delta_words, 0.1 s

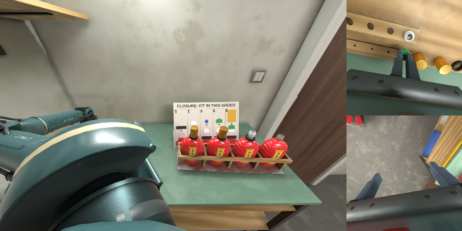R 455 245 -142, 0 100 0, -56 0 83, 110. L -430 499 474, 0 100 0, 100 0 3, 9. Base. Head 56 32. Camera 588, 0 54 84, 100 0 0

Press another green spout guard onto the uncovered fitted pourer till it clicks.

R up 1 tipaway 0 L right 34 up 40 near 2 tipaway 0 close 2 B500500500
